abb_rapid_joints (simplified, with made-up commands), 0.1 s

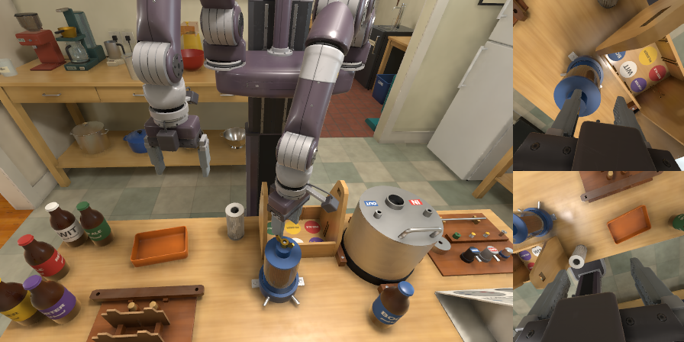R joints 14 30 18 105 0 27 -7, 423 -278 349, 0 0 -100, -12 -99 0, 94. L joints -28 62 20 63 -1 36 -110, 488 -40 214, -1 1 -100, -66 75 1, 51. Torso joints 935. Base. Camera 851 -145 695, -76 6 -64, 6 100 2
T_ROB_R: MoveAbsJ [13.6,29.6,18.1,105.1,0.2,27.2,-6.7], v10, fine, tool0;
T_ROB_R: g_MoveTo 94.0;
T_ROB_L: MoveAbsJ [-28.2,62.5,19.5,62.8,-0.5,35.7,-109.8], v10, fine, tool0;
T_ROB_L: g_MoveTo 51.2;
Set_torso [935.0];
Set_base [0.0,0.0,0.0];

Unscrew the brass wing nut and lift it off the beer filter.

T_ROB_R: MoveAbsJ [13.5,30.0,17.9,104.6,0.1,27.6,-6.5], v20, fine, tool0;
T_ROB_L: MoveAbsJ [-26.5,68.9,15.0,54.9,0.3,41.6,-119.9], v400, fine, tool0;
T_ROB_L: g_MoveTo 51.8;
Set_base [-0.2,-0.1,0.0];
